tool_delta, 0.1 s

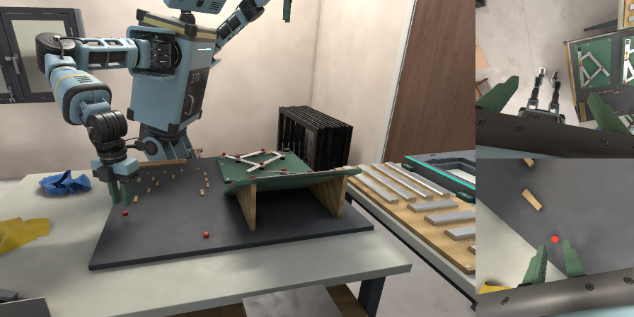R -315 382 644, 0 100 1, 95 0 -31, 26. L 199 -111 1243, 0 100 0, -22 0 -97, 110. Base. Camera 445, 0 38 93, 100 0 0

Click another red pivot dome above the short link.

R500501504500499501500 L500500500 B500500500
